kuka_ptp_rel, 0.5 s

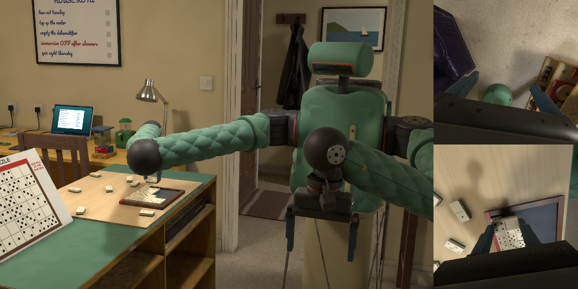R joints 86 30 97 127 97 89 20, 81 -777 72, 0 -1 -100, -4 100 -1, 53. L joints 78 21 -58 84 74 -116 56, 874 54 242, 0 0 -100, 0 -100 0, 110. Torso joints 562. Base. Camera 1747 165 652, -91 -35 -22, -36 93 1

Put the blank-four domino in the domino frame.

R: PTP_REL {A1 -0.19, A2 -1.10, A3 1.57, A4 1.87, A5 1.14, A6 -0.93, A7 -0.54}
R: GRIP(45.0)
